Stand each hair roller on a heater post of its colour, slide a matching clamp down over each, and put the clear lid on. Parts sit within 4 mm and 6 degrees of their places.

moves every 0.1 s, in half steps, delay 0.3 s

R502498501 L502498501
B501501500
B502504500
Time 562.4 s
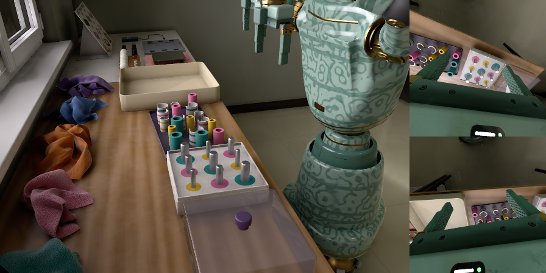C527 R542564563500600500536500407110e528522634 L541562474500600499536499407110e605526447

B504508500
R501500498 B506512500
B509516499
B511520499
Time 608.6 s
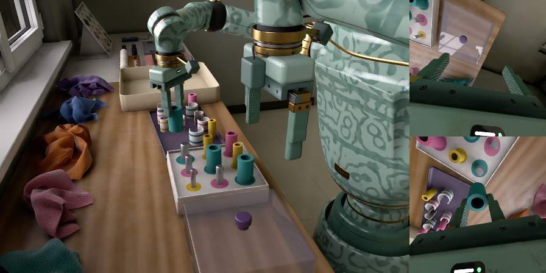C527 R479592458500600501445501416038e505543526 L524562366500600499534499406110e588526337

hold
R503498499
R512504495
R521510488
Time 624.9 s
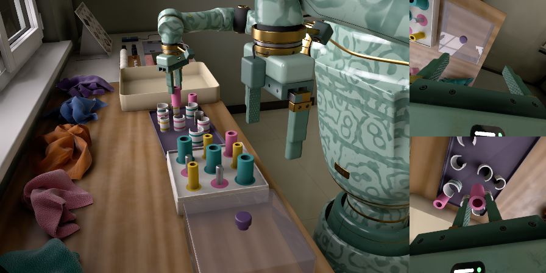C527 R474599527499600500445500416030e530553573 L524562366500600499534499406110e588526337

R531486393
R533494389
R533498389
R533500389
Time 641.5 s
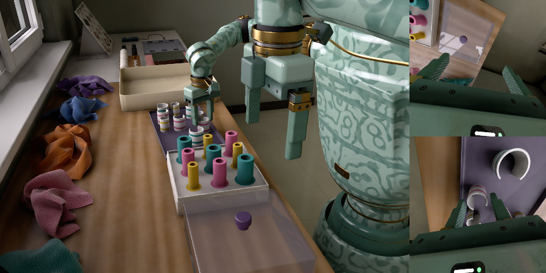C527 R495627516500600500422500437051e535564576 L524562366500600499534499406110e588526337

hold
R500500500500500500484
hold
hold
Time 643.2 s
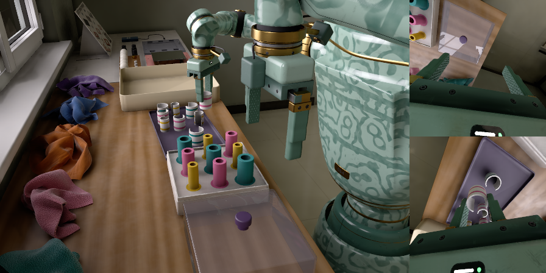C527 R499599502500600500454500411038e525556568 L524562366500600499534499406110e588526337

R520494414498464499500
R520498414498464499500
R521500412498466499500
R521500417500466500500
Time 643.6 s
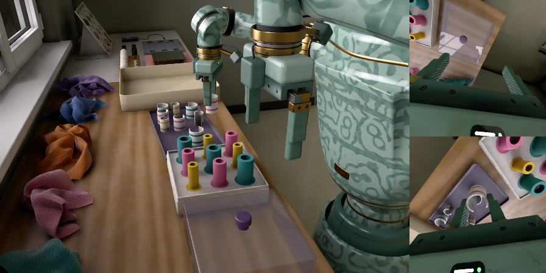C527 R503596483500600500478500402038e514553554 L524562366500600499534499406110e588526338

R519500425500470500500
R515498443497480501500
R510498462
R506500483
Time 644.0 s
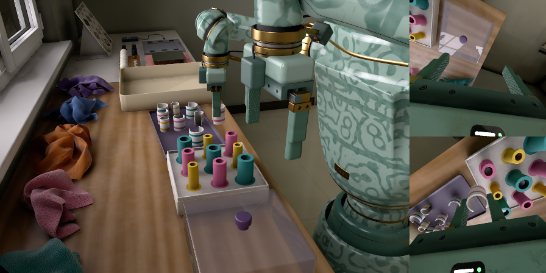C527 R507596466500600501503501400038e506551537 L524562366500600499534499406110e588526337

R503500495500500500500
hold
hold
hold
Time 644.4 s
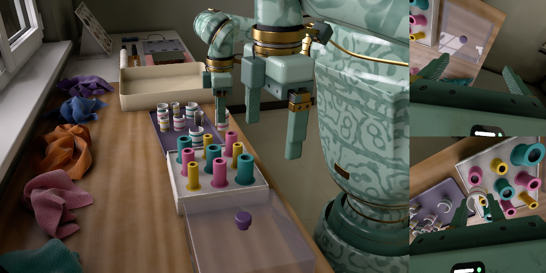C527 R509596460500600500507500400038e505551532 L524562366500600499534499406110e588526337

hold
R514502503
R527506504
R530508503
R528508503
R520508501
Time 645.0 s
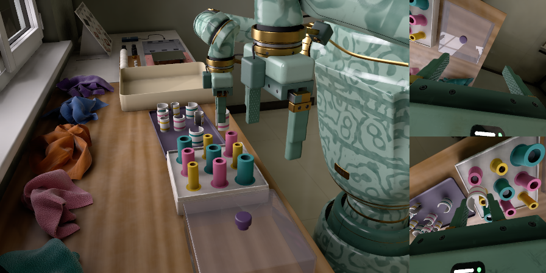C527 R511597461500600500507500400038e505551533 L524562366500600499534499406110e588526337

R511508501
R504510500
R502512501
R500514500
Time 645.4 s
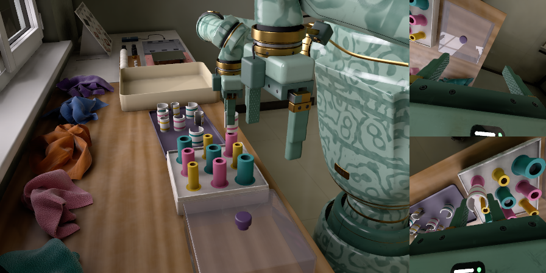C527 R515599461500600500507500400038e505552532 L524562366500600499534499406110e588526337

R500514500
R502510501
hold
hold
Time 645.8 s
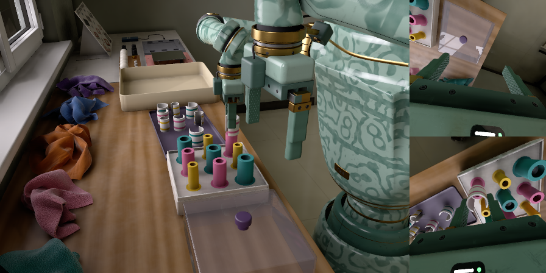C527 R515601461500600500507500400038e504554532 L524562366500600499534499406110e588526337

hold
R502518501
R502538501
R500552500
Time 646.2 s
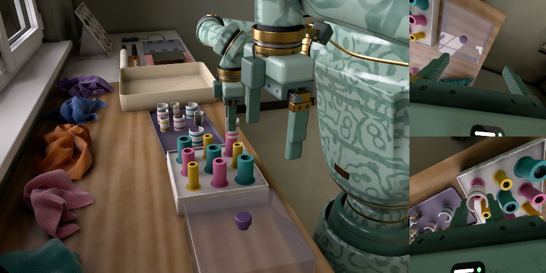C527 R515602461500600500507500400038e504555532 L524562366500600499534499406110e588526337

R502556501
R502546501
R502530501
R502514501
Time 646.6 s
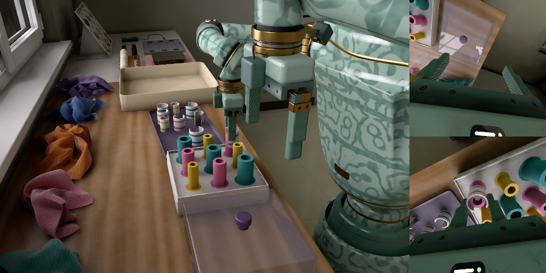C527 R515613461500600500506500400038e504560533 L524562366500600499534499406110e588526337

hold
hold
R500498500500500500510
R500498500500500500508
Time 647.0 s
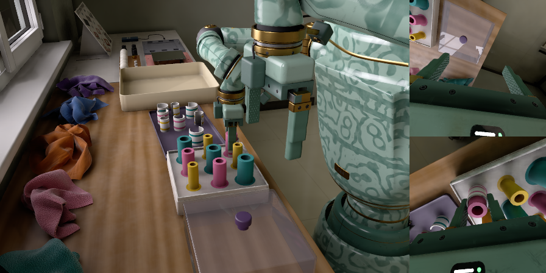C527 R516617461500600500506500400038e504563533 L524562366500600499534499406110e588526337

hold
hold
R502494501
R500466500
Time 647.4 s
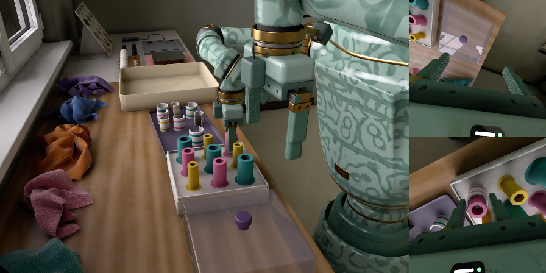C527 R515617461500600500506500400046e504563533 L524562366500600499534499406110e588526337

R498438504
R494434517500504500500
R489448537500506500500e513478538
R478470567500510500500
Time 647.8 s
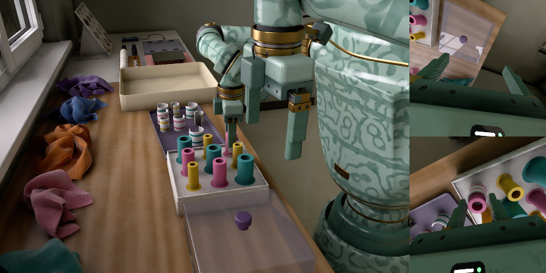C527 R515610461500600500507500400046e504559533 L524562366500600499534499406110e588526337

R466488595500514500511
R462498608501516498500
R464500609503516499500
R465500607502516501500
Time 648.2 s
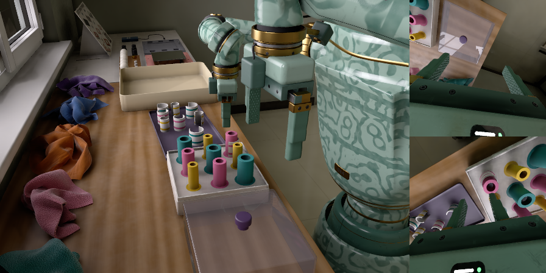C527 R510603474500600499499499400057e510555547 L524562366500600499534499406110e588526337

R462500608502516501500
R461500610502516501500
R461502610502516501500
R462506608503516499500
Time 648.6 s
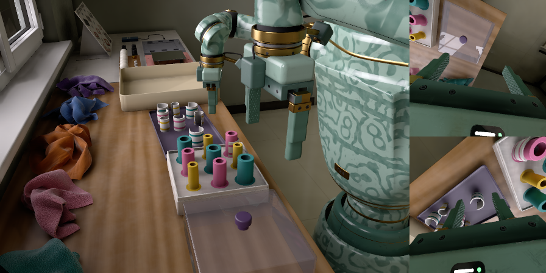C527 R502603497500600499487499401057e524556567 L524562366500600499534499406110e588526337

R462510608503516499500
R462514608502516501500
R463522607502516501500
R464534600502514501500
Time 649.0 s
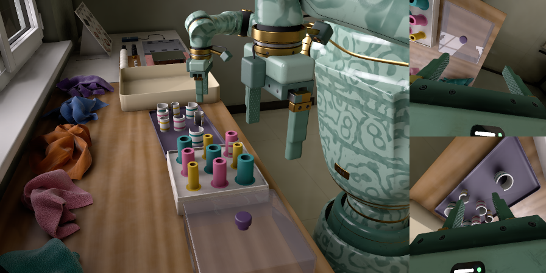C527 R494604521500600499476499403057e538559578 L524562366500600499534499406110e588526337

R468546591502514501500
R476556566502512501500
R487556540502510501500
R494538517502506501500
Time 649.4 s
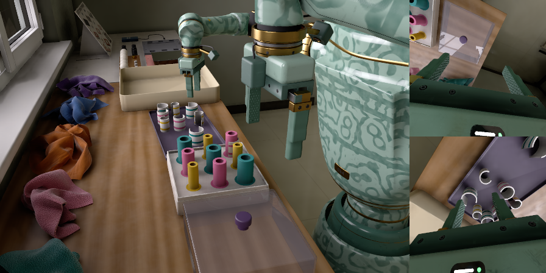C527 R486611542500600499465499406057e546561583 L524562366500600499534499406110e588526337

hold
hold
hold
R500514500
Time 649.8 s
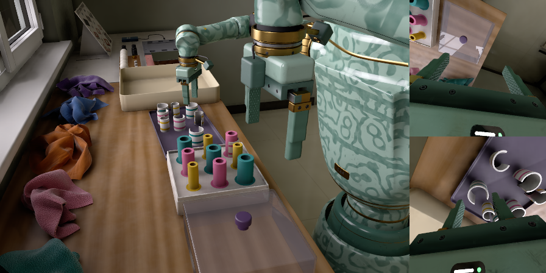C527 R484619547500600500461500408057e547562584 L524562366500600499534499406110e588526337

R498530499
R500536500
R501532498
R501520498
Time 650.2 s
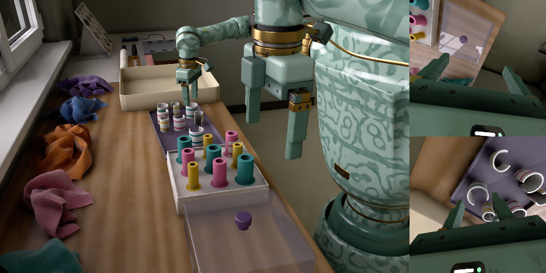C527 R484622547500600500461500408057e547562584 L524562366500600499534499406110e588526337

R502512501
hold
hold
hold
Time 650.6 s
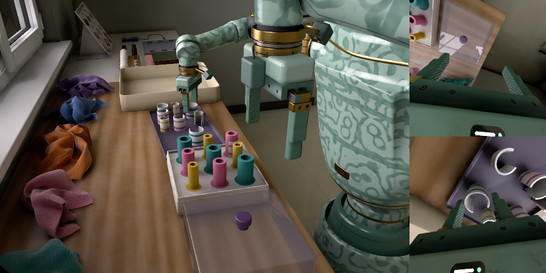C527 R484627547500600500461500408057e546562583 L524562366500600499534499406110e588526337

R500498500500500500484
hold
hold
hold
R501480498
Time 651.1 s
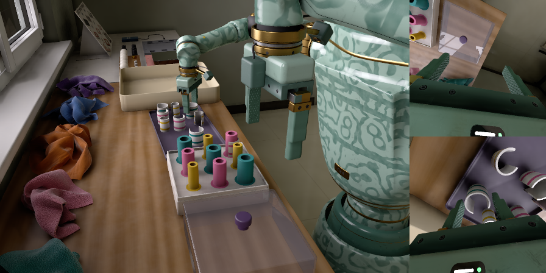C527 R484627547500600500461500408045e546562583 L524562366500600499534499406110e588526337

R501444498500498500495
R503416495500496500500
R506402483500494500500
R510406462501492498500
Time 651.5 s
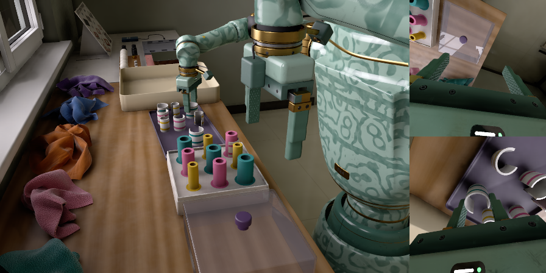C527 R484624546500600500461500408045e547562583 L524562366500600499534499406110e588526337

R515418438501490498500
R523438418500488500500
R527458404500488500500e454482475
R529472396500490500500e451480469
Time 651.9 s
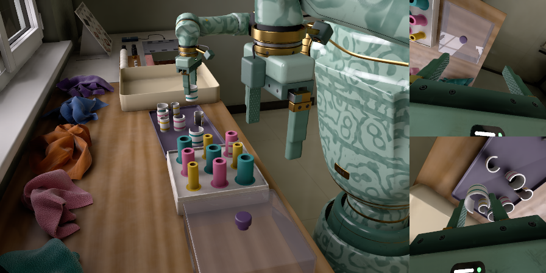C527 R485605541500600500466500406045e544560582 L524562366500600499534499406110e588526337

R529484392498490499500
R529496392498490499500
R530500390498490499500
R530500390498490499500
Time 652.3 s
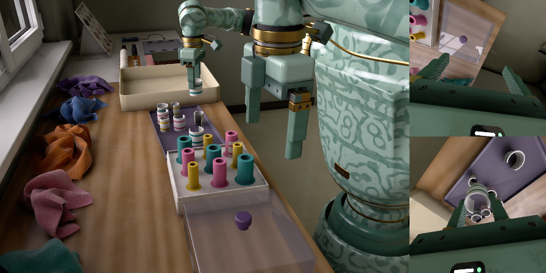C527 R491596520499600501474501404045e533556575 L524562366500600499534499406110e588526337

R530500390498490499500
R530502390498490499500
R530500390497488501500
R530500390497488501500
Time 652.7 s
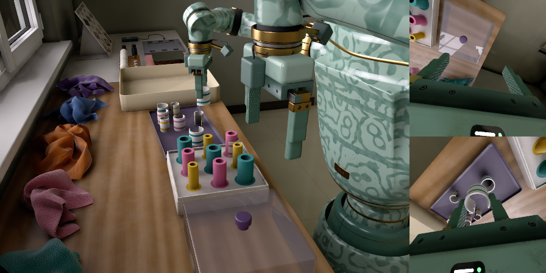C527 R497596497500600501481501402045e520555562 L524562366500600499534499406110e588526338

R530500390498490499500
R530500390498490499500
R530500390498490499500
R531500388498490499500
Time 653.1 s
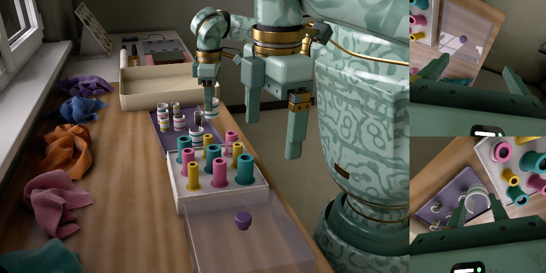C527 R503596474499600501489501401045e508554542 L524562366500600499534499406110e588526338

R531502388497490501500
R528502393496490500500
R525500405498490499500
R520500423498492499500
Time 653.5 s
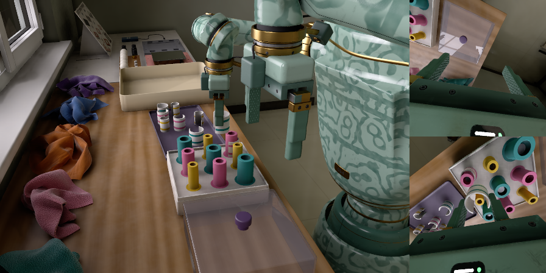C527 R510596451500600502496502400045e502552518 L524562366500600499534499406110e588526338

R515500443
R510500467
hold
R501500498
